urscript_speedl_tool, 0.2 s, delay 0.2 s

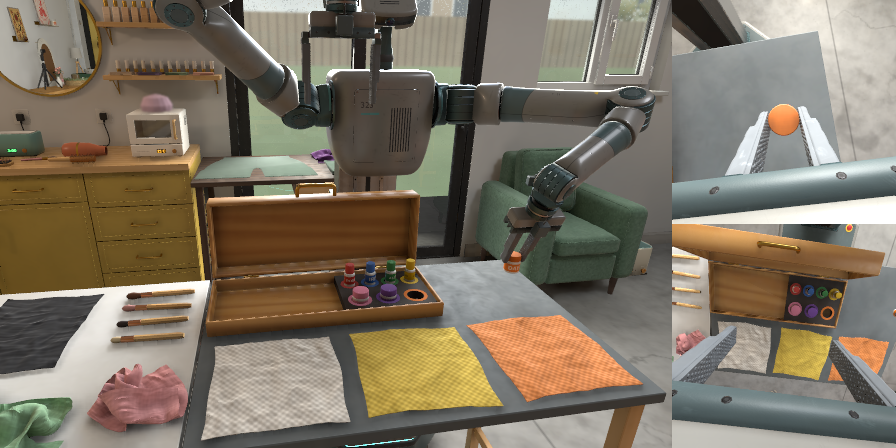R 10 89 984, 0 100 0, 99 0 15, 128. L 480 502 1084, -7 91 42, 99 0 16, 39. Base. Camera 600, 0 36 93, 100 -1 0

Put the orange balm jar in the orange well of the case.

speedl(in_tool([0.000, 0.000, 0.000, 0.00, 0.00, 0.00]), a=5) # right
rq_move(0) # right
speedl(in_tool([-0.013, -0.086, -0.010, 0.00, 0.00, 0.00]), a=5) # left
rq_move(194) # left
set_base([0.000, 0.000, 0.00])
